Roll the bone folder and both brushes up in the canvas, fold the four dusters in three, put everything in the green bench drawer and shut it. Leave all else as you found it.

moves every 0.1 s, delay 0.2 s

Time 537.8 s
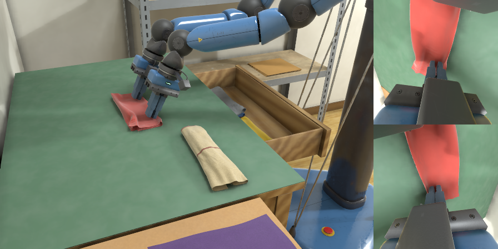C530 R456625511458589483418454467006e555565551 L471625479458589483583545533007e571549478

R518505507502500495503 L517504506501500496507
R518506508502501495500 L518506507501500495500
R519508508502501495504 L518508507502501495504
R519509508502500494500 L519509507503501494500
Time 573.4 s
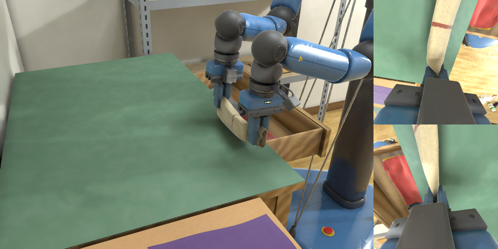C530 R523616477493600498406493468013e578572540 L540616428496600499595504532013e615577459

R515500522 L515500522
R516501522 L515500522
R515501522 L515500522
R515500522 L516500522500500501500
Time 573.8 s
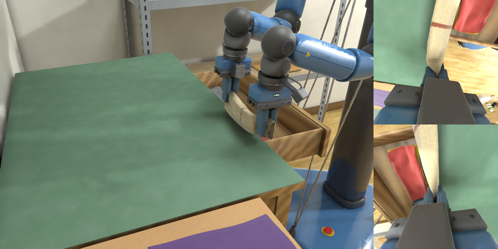C530 R531616487492600498406492468012e585576549 L548617438496600499595504532013e623579463

R515500522500500500500 L516500522
R515501522 L515501522
R515501522 L515501521
R515501521 L515501521
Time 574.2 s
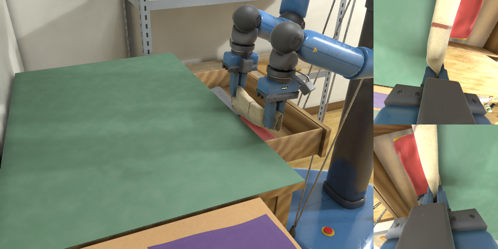C530 R538617497492600497406492468012e592579557 L555617448495600498595505532013e632580467

R515501521 L515500522
R515501522 L515500522
R515502523 L515502523501500499500
R516503524500500499500 L516503524
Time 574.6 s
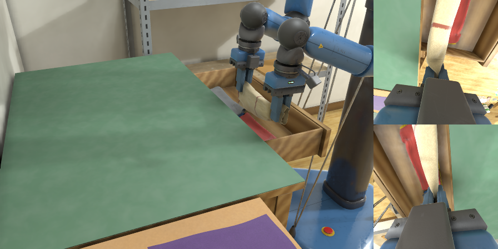C530 R544617506492600497406492468012e599581566 L561617457495600498595505532013e640581469

R516504524 L516504524501500499500
R516505524501500499500 L516505524
R516506524501500498500 L516506523501500498500
R515507523 L515506522
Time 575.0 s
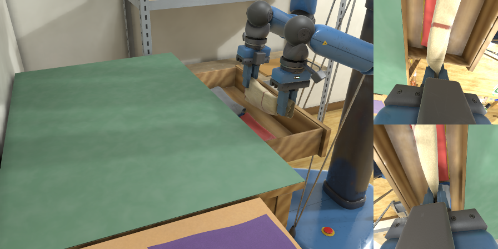C530 R551618516493600497406492468012e607581575 L568619468496600499595504532013e648580469

R514508521501500499500 L514508521
R514508519501500499500 L514508520501500499500
R513509517501500498500 L513509517501500498500
R512511514 L512511514501500498500
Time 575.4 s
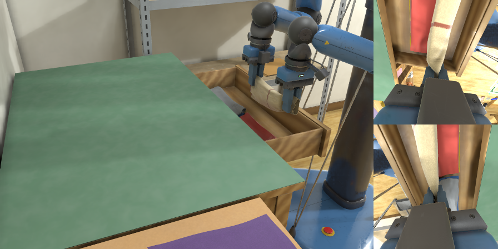C530 R558621526495600498406495468012e616579583 L575622477498600499595502532013e653580467

R511515512501500498500 L511515512501500498500
R510519511501500497500 L510519511501500498500
R509523509501500497500 L509523510501500497500
R508524507501500497500 L508524508502500497500
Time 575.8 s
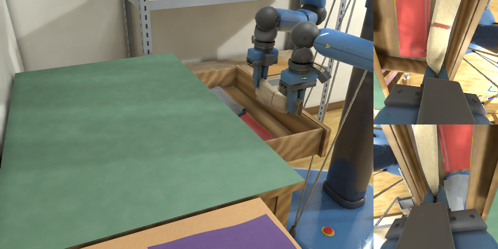C530 R564627533498600500405498468012e622577589 L581627484501600500595499532013e657579464

R505515504 L505515504
R502505502
L500500500
hold
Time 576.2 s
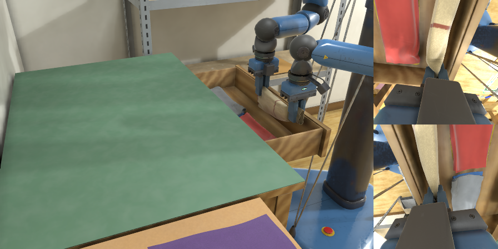C530 R567636536502600501405502468012e624576590 L584636487505600502595495532013e658579463

hold
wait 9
R500500500 L500500500
R501502500500500499500 L501502501
R502504500 L502505501500500499500
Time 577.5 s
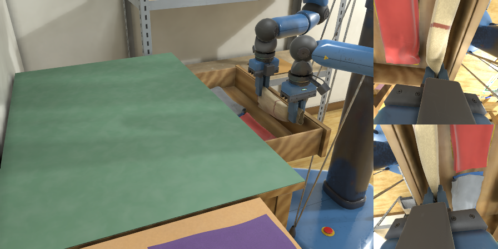C530 R567636536502600501405502468012e624576590 L584636487505600502595495532013e658579463

R502505500501500498500 L503505501
R502505501 L502505501501499499500
R502504501500499498500 L501505501
R502505500500499498500 L501505501500500499500
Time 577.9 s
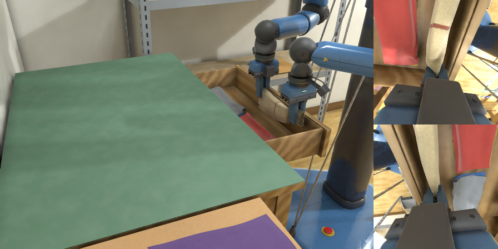C530 R568638536503600502405504468012e624576590 L585638488506600502595494532013e658579463

R501505500501500498500 L501505500
R501504500 L501505500500500499500
R501504500500500498500 L501505500501500498500
R501505500500500498500 L500505500
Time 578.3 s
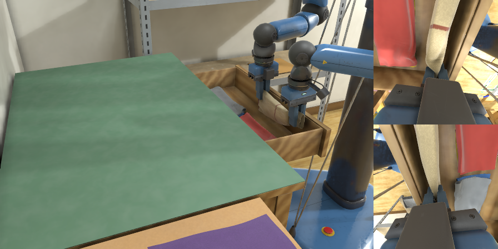C530 R568640536506600502406506467012e623576589 L585640488507600502594492533013e657579463

R501505500501500498500 L500506500
R500504500 L500505501500500499500
R499504500500500499500 L499505500
R499505500 L499505500
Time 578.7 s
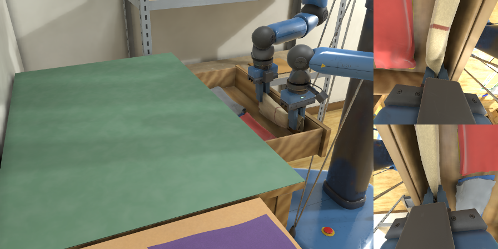C530 R569642536509600503406509467012e623577588 L585643488509600503594490532013e657579464

R499505499 L499505500
R498504499 L498505499
R498504499 L498505499
R498504499 L498505499
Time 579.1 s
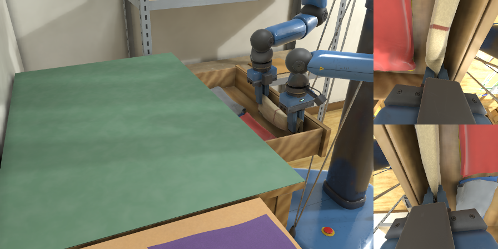C530 R568644536510599503406510467012e622577587 L585645488510599503594489532013e656579464

R498504499 L498505499
R498504500 L498505499500500501500
R498504500 L498504499
R498504499500500501500 L498504499
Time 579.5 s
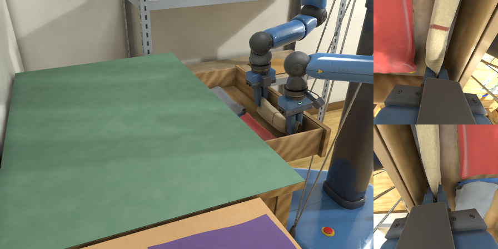C530 R567646536510599503406510467012e621577586 L584647487510599503594489532013e655579464

R497504498 L497505499
R497504499499500501500 L497505499499500501500
R498504499 L497505499
R498504499 L498505499
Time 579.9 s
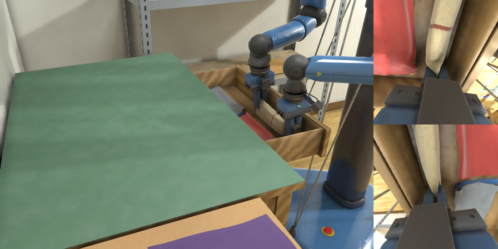C530 R566648535509600503406510467012e620578585 L583650487509600503594490532013e654580465

R497504499500500501500 L498505499500499501500
R498504499 L498505499
R498505499499500501500 L498505499499500501500
R498505499 L497504499
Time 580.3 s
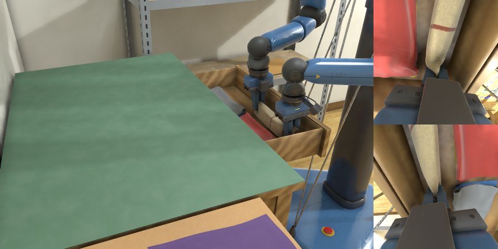C530 R565650535508600503406508467012e620578585 L582652487508600503594491533013e653580465

R498504499500500501500 L497505499
hold
R499501500
hold
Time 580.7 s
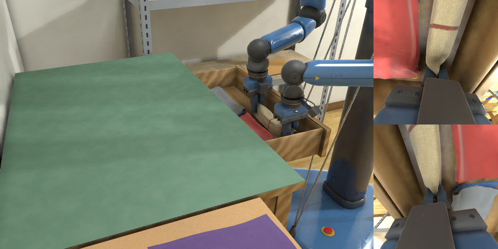C530 R564652535506600502406507467012e620578584 L581654486507600502594493533012e652580465

L501501500
hold
hold
hold
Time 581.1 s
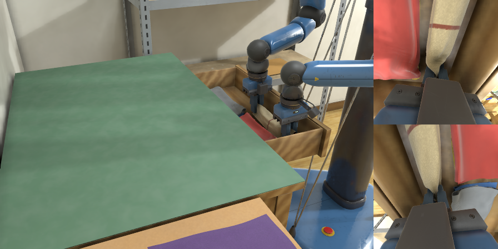C530 R564652535506600502406507467012e620578584 L581654486507600502594493533012e652580465

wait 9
L500500500
hold
L500500500
hold
hold
